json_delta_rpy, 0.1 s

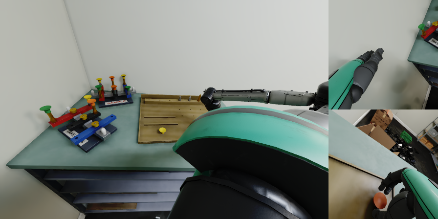R 87 -621 898, -3 -1 -100, -88 -47 3, 39, tips 15 20 125, 23 74 125, 6 73 125, -10 40 66, -21 39 60. L 392 126 1190, 0 1 -100, -100 0 0, 29, tips 55 -104 74, 27 -143 97, 4 -154 102, -18 -145 97, -39 -121 88. Base. Head -55 31. Camera 110 -74 1305, 42 -70 -58, -81 -57 11

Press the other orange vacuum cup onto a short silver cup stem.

{}
